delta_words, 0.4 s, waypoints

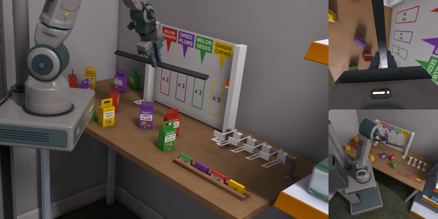R 5 436 1621, 28 88 38, 54 -47 70, 21. Base. Camera 707, 3 36 93, 100 -8 0

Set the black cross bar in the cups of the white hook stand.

R right 46 down 17 away 67 tipaway 22 cw 4 tipright 13 close 21 B500500500
